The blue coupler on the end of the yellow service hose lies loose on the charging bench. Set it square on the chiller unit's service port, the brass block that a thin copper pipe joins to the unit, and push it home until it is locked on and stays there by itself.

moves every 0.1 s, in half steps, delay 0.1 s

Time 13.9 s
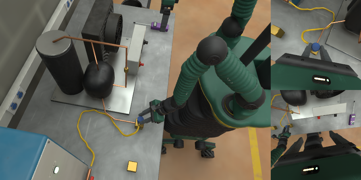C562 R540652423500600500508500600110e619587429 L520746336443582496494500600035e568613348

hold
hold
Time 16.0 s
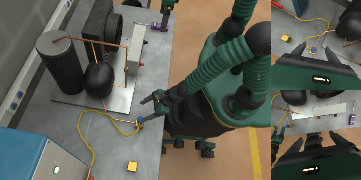C562 R540651423500600500508500600110e618587429 L520718336443582496494500600080e595592342

hold
hold
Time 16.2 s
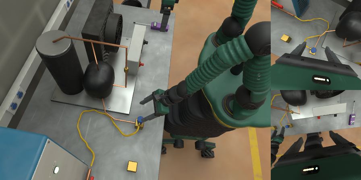C562 R540651423500600500508500600110e618587429 L520718336443582496494500600080e595592342

hold
hold
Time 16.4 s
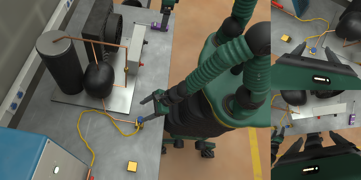C562 R540651423500600500508500600110e618587429 L520718336443582496494500600080e595592342

hold
hold
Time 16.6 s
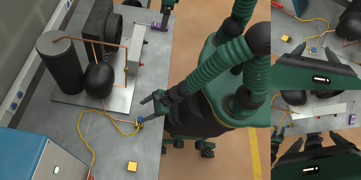C562 R540651423500600500508500600110e618587429 L520718336443582496494500600080e595592342

hold
hold
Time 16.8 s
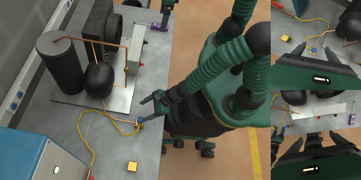C562 R540651423500600500508500600110e618587429 L520718336443582496494500600080e595592342

done
